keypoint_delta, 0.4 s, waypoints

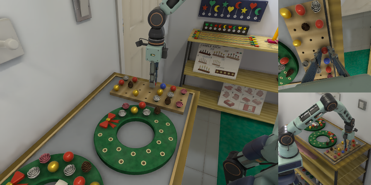R 71 416 654, 0 100 0, 31 0 95, 25. Base. Camera 471, 1 59 81, 100 -1 0

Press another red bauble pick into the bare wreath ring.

R500455489501500510500500489 B500500500
